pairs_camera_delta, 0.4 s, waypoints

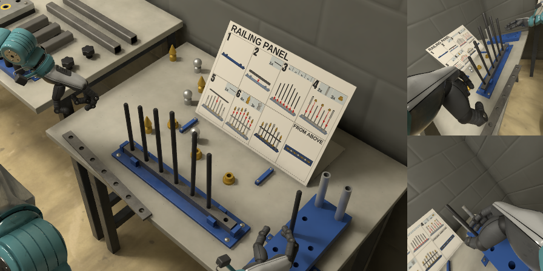R 164 221 1182, 15 -65 74, 99 11 -10, 24, tips 15 27 124, 24 66 126, 7 66 125. L -331 -60 1363, 6 85 53, -98 16 -14, 23, tips 17 -20 107, 16 -74 108, 6 -43 74. Base. Camera 1117, 0 -69 -73

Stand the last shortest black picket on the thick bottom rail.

R: position x=+42 y=-9 z=+13 rotation rx=-0.2 ry=+0.9 rz=+1.0 grip=-1 thumb thumb_x=+0 thumb_y=-1 thumb_z=+0 index index_x=+0 index_y=+0 index_z=+0 | L: position x=+0 y=+0 z=+0 grip=+1 thumb thumb_x=+0 thumb_y=+1 thumb_z=+0 index index_x=+0 index_y=+0 index_z=+1 middle middle_x=+0 middle_y=+0 middle_z=+0 | base forward=+0 left=+0 turn_left=+0.0
